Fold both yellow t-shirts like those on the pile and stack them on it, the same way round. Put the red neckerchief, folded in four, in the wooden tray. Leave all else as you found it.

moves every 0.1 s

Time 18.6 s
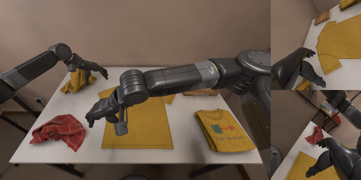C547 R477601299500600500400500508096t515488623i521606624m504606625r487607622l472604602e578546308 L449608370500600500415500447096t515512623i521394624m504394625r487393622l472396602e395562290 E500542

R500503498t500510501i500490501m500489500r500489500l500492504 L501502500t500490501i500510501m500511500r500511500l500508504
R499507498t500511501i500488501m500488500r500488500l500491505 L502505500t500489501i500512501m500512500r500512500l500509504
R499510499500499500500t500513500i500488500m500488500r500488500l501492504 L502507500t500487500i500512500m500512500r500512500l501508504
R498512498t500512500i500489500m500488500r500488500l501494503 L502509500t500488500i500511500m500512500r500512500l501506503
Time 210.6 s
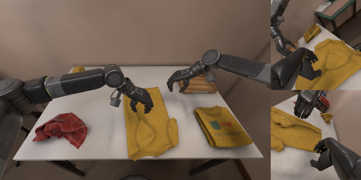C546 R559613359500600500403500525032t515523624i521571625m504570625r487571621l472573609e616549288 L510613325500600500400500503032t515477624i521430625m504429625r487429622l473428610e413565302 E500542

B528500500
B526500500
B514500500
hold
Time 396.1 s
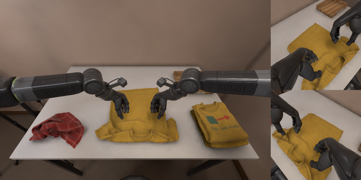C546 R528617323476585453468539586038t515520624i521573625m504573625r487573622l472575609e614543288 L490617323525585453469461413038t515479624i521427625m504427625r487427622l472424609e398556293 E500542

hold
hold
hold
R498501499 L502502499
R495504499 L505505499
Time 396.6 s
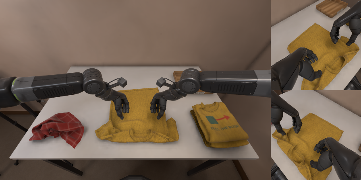C546 R528617323476585453468539586038t515520624i521573625m504573625r487573622l472575609e614543289 L491617323525585453469461413038t515479624i521427625m504427625r487427622l472424609e398556293 E500542

R493508498 L509509498
R491511497 L510511497e510503507
R491515496 L511515495
R492516495 L510516495
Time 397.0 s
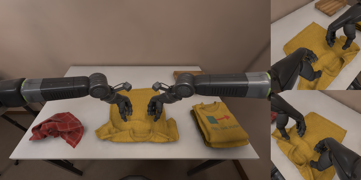C546 R524622322476585452468539586038t515520624i521573625m504573625r487573622l472575609e612545291 L495622322525585453469461413038t515479624i521427625m504427625r487427622l472424609e401558295 E500542

R495518493e495505505 L508518493
R497518492 L505517492
R499516491 L502516491
R500513491 L501514491
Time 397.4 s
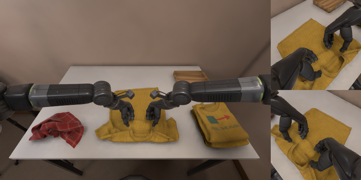C546 R523629319476585452468539586038t515520624i521573625m504573625r487573622l472575609e610547292 L497629319525585453469461413038t515479624i521427625m504427625r487427622l472424609e403562296 E500542

R500510492 L500511492
R500508494 L500508493
R500504496
hold
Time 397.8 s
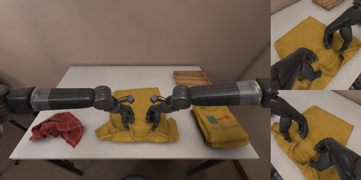C546 R523632317476585453468539586038t515520624i521573625m504573625r487573622l472575609e610549293 L497632317525585453469461413038t515479624i521427625m504427625r487427622l472424609e403564296 E500542

hold
R500499497 L500499497
R500499494 L499499494
R500499490499501500500 L499499490499500500500
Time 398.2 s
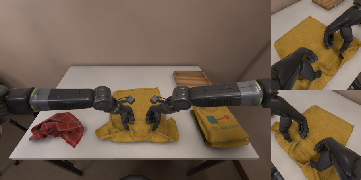C546 R523632316476585453468539586038t515520624i521573625m504573625r487573622l472575609e611549292 L496632316525585453469461413038t515479624i521427625m504427625r487427622l472424609e402564295 E500542

R500499487 L499499487
R501499485499500500500 L500499485498500500500e497498498
R501499483499500500500 L499499483e497498498
R501499483498500500500 L499499483499500499500e496499497
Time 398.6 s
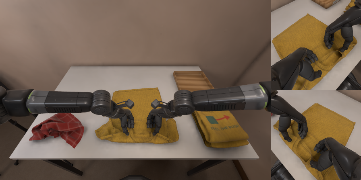C546 R524632310476584451469541586038t515520624i521573625m504573625r487573622l472575609e612549291 L496632310525584451469459414038t515479624i521427625m504427625r487427622l472424609e401564295 E500542

R501499482 L498500482498500500500
R501498482498500500500 L498498482497500500500
R502498482497501500500 L498498482497500500500
R502499483496501500500 L499498482497499500500
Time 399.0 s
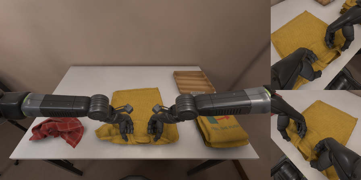C546 R524632303475582448469544584038t515520624i521573625m504573625r487573622l472575609e614550289 L496632303525582449469456415038t515479624i521427625m504427625r487427622l472424609e399564293 E500542

R502499483496501500500e501498498 L498499483496499500500
R502499483495500500500 L498499483495499500500
R502498483495500500500 L497499483495500500500
R502498483496501500500 L497498482495500501500
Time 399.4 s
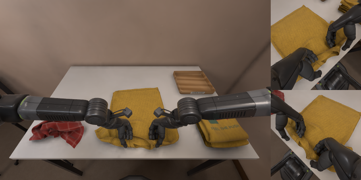C546 R525632296475579443470549582038t515520624i521573625m504573625r487573622l472575609e616549288 L495632296526578444470451418038t515479624i521427625m504427625r487427622l472424609e398565292 E500542

R503498482496501499500 L497498483496499501500
R503499482495501500500 L498499483496499500500
R503499483495501500500 L497500482495499500500
R502499483495501500500 L497499482495499500500
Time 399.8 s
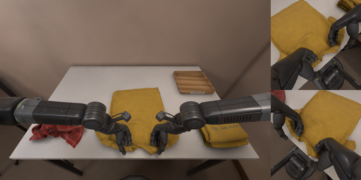C546 R526631289474575439471554579038t515520624i521573625m504573625r487573622l472575609e617550286 L494631289526575439472446421038t515479624i521427625m504427625r487427622l472424609e397566291 E500542

R502499483495501500500 L497499483495499500500
R503500484495501500500 L497500485495499499500
R503500486496501500500 L497500486496499499500e496499497
R502499490497501500500 L498499489497499500500
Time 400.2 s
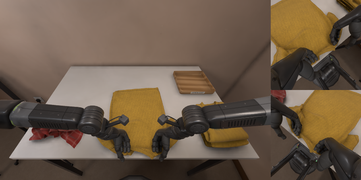C546 R527631283473571435472559576038t515520624i521573625m504573625r487573622l472575609e619551285 L493631283528571435473441424038t515479624i521427625m504427625r487427622l472424609e395566289 E500542

R501499492 L499499493
R500499496499500500500 L499499496499500500500
hold
hold
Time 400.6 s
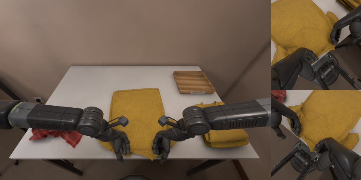C546 R528631282473570434473560575038t515520624i521573625m504573625r487573622l472575609e620551284 L492631282528570434473440425038t515479624i521427625m504427625r487427622l472424609e394566289 E500542

hold
hold
R501493499 L499493500
R502486500e503491496 L499486500
R503479501e504486494 L497479501
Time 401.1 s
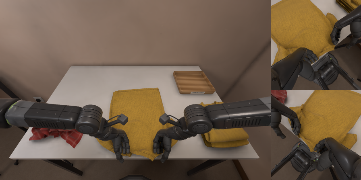C546 R528628282473570434473560575038t515520624i521573625m504573625r487573622l472575609e620550283 L492628282528570434473440425038t515479624i521427625m504427625r487427622l472424609e394565289 E500542

R503476502500499500500e506485493 L496476502
R501476505503496500500e502485496 L493476507504505500500
R499480508506491500500e499487500 L491480512508509501500
R498484513508489499500 L488483521510511501500
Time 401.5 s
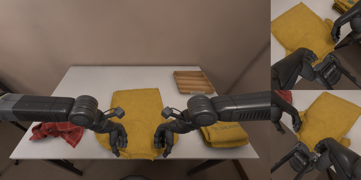C546 R529619285478574436467556576038t515520624i521573625m504573625r487573622l472575609e621544282 L489619286522575438467445423038t515479624i521427625m504427625r487427622l472424609e392559288 E500542

R498486517508489499500 L487486527510512501500
R498487519508489499500 L485488533510512501500
R498489520508488499500 L483489537510512501500
R497491519508488499500 L483491538510512501500
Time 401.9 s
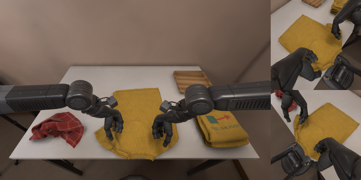C546 R528615293489581442455548575038t515520624i521573625m504573625r487573622l472575609e619540284 L482615300512583446455456422038t515479624i521427625m504427625r487427622l472424609e390555286 E500542

R497492518509489500500 L483492538510512501500
R497494515509489500500 L484493535510511500500e497493497
R498494513509489500500 L484494533510511500500
R497495510509489500500 L485494532510512499500
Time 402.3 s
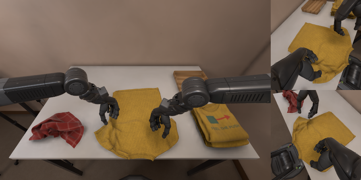C546 R528613299497587450445540573038t515520624i521573625m504573625r487573622l472575609e616539286 L476613313504589455444465425038t515479624i521427625m504427625r487427622l472424609e389552285 E500542

R496495510509490500500 L485494533509512498500
R495495509509490500500 L485495533509512498500
R494495509509490500500 L485496532509511499500
R494496507509489501500e495495504 L485497533509511499500
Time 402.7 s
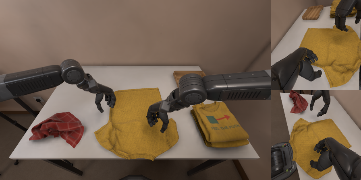C546 R526612304503592461435531569038t515520624i521573625m504573625r487573622l472575609e615538287 L470611328500594466432475431038t515479624i521427625m504427625r487427622l472424609e388553284 E500542

R494497506509489501500 L486497533509511499500
R494497505508490501500 L487497530508511498500
R494497504507492500500 L489498527507509499500
R496498503506494500500 L491498520506507499500
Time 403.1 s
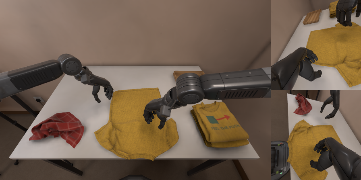C546 R524611307508596474425523562038t515520624i521573625m504573625r487573622l472575609e613537289 L464611342497597477421484441038t515479624i521427625m504427625r487427622l472424609e389555286 E500542

R497499501504496500500 L494499514504505499500
L497498507e501498501
L500499502501501500500
hold
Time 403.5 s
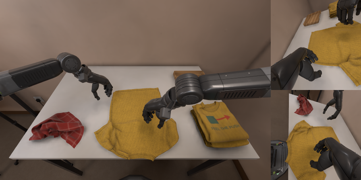C546 R523611308508597476423521560038t515520624i521573625m504573625r487573622l472575609e612537289 L463611345497598480419486443038t515479624i521427625m504427625r487427622l472424609e390555286 E500542

hold
L500499499
R497499500l500501500 L500499500501500500500t500496500i500505500m500504500r500504500l500505500
R492499500501499501500 L500500502501501500500
R485500501501498501500 L500502505501503500500t500499500i500501500m500501500r500504500
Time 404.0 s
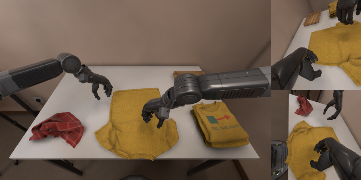C546 R521611308508597477423521560038t515520624i521573625m504573625r487573622l472576609e611537290 L463611346497598481419487443032t515477624i521430625m504430625r487430622l472428609e390555286 E500542

R478501501502498501500 L501504509502505499500t500491499i500504499m500502500
R471503502502498500500 L501505512503507499500t500499500i500501500
R466504503502497501500 L502507514503508499500t500494499i500504499
R464505503502497501500e467500520 L503508515503508499500t501487496i499508498m500505499
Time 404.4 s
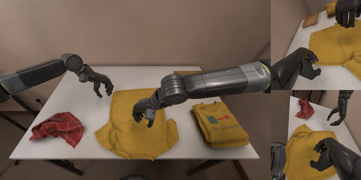C546 R512612309508597479421519558038t515520624i521573625m504573625r487573622l472576609e601537297 L463613350497599484414489450026t515473624i521432625m504431625r487431622l472429609e393558289 E500542

R464506502503497501500 L503508515504508499500t500502500i500499500m500500501
R464507502503497501500 L503508515504509499500
R464508501503497501500 L503509515504509499500m500498501
R465508502503497501500 L504510516504508499500
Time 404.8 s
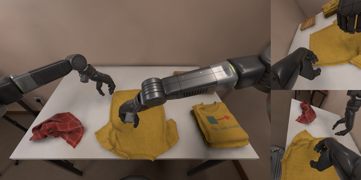C546 R496616311508598482418516555038t515520624i521573625m504573625r487573622l472576609e588540304 L464618357497599489408493461026t515473624i521432625m504432626r487431622l472429609e398562293 E500542

R465509502503497501500e465508512 L504510516504508499500
R466510502503497502500e466509510 L504510517503509499500t500501501
R467511501503497502500e468510508 L505511516503509499500
R467512501503496502500 L506511517503509498500
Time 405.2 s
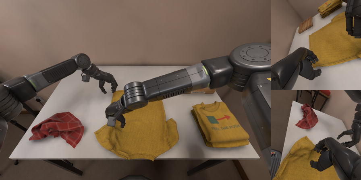C547 R482620312507599486415513552038t515520624i521573625m504573625r487573622l472576609e574542308 L466622364497600494404496472028t515475624i521432625m504432626r487431622l472429609e405565297 E500542

R467514500502496502500 L506512517503509498500
R469515501502497501500 L506513515503509499500
R472514500503498501500 L507511514503508499500
R478512500503498501500 L505509511503507499500
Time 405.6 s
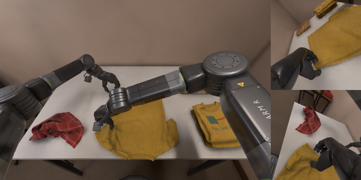C546 R469626312507599490413511548038t515520624i521573625m504573625r487573622l472576609e561549310 L468628371499600498401499484028t515475625i521432625m504432626r487431622l472429609e415570301 E500542

R485509500502498502500 L504506508502505499500
R491505499 L503503505
R497501499 L502501501501501500500
hold
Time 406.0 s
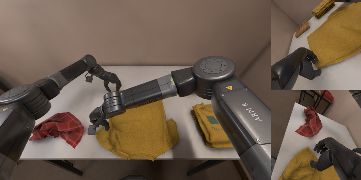C546 R464629312505599491412509546038t515520624i521573625m504573625r487573622l472576609e557552310 L469630374501600500401501489028t515475625i521432625m504432626r487431622l472429609e420571303 E500542

L501499499
hold
hold
hold
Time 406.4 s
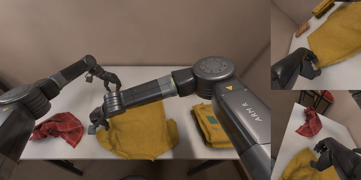C546 R464629312505599491412509546038t515520624i521573625m504573625r487573622l472576609e557552310 L469630374500600500401500489028t515475625i521432625m504432626r487431622l472429609e420571303 E500542

hold
L501498498
L502498498
hold
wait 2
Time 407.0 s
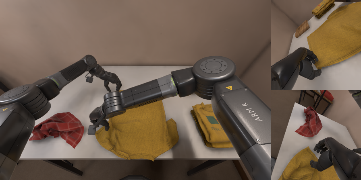C546 R464629312505599491412509546038t515520624i521573625m504573625r487573622l472576609e557552310 L469630374500600500401500489028t515475625i521432625m504432626r487431622l472429609e420571303 E500542

R502503499e498499500 L501502499
R502507498 L501506499
R502509498 L502509499
R502510498 L502509500
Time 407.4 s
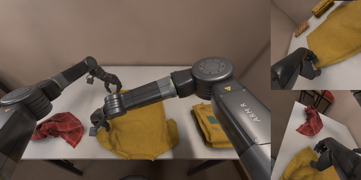C546 R464632312505599491412509546038t515520624i521573625m504573625r487573622l472576609e557552310 L470632374501600500401500489028t515475625i521432625m504432626r487431622l472429609e421572303 E500542

R503510499 L501509500
R503510499 L501508500
R502509499 L501508499
R502509498 L502508499
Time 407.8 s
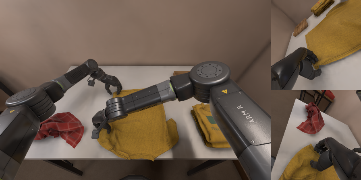C546 R465637312505599491412509546038t515520624i521573625m504573625r487573622l472576609e557556310 L470637374500600500401500489028t515475625i521432625m504432626r487431622l472429609e423574303 E500542

R501505498 L501505499
hold
Rm500501500
Ri500501500
Lm500498501
R502501499t500504500i500495500m500496500r500495500l500494500 L501500499t500494499i500503500m500504500r500505500l500505500
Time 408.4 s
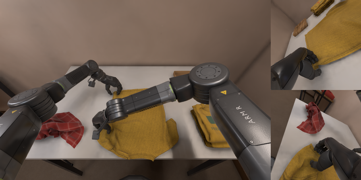C546 R465637312505600492412508546037t515520624i521573625m504572625r487573622l472576609e557557310 L470638374501600500401501489028t515475625i521432625m504433625r487431622l472429609e423575303 E500542

R503501498 Lm500505500
Rt500504500m500496501r500495500 L502500499t500494500i500503500r500505500l500505500
R504501498t500503500i500495500m500496501r500495500l500495500 Li500503500m500505500r500505500l501505500
R504501498t500503500i500495500r500495500l500495500 L501500499t500497500i500503500m500504500r500505500l501505500
